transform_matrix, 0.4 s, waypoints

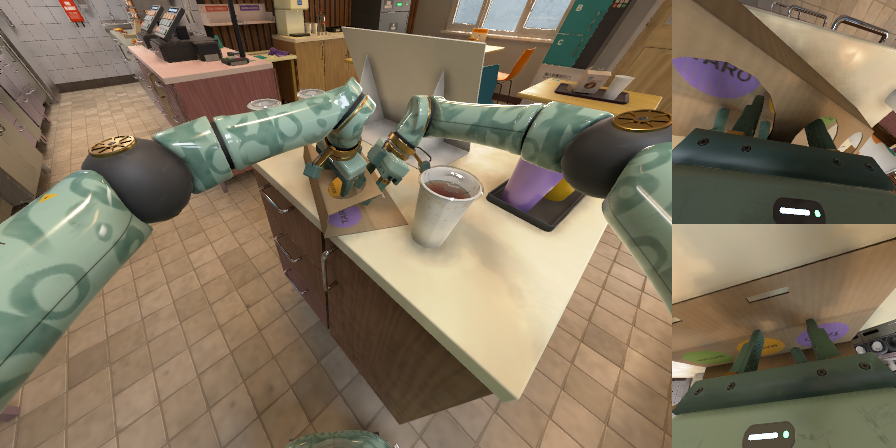R 616 -101 18, -7 55 -83, -99 -13 0, 60. L 623 -36 44, 39 5 -92, 76 55 35, 55. Base. Camera 163 -5 363, 70 -5 -71, -6 -100 0
right matrix: 0.112 -0.991 -0.069 0.616 -0.824 -0.132 0.551 -0.101 -0.555 -0.005 -0.832 0.018; gripper: 0.060
left matrix: -0.522 0.759 0.388 0.623 0.835 0.547 0.052 -0.036 -0.173 0.352 -0.920 0.044; gripper: 0.055
base: 0.000 0.000 0.000

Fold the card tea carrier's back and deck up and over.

right matrix: 0.112 -0.992 -0.056 0.618 -0.834 -0.125 0.537 -0.103 -0.540 -0.013 -0.842 0.005
left matrix: -0.485 0.854 0.187 0.617 0.860 0.505 -0.072 -0.041 -0.156 0.126 -0.980 0.048
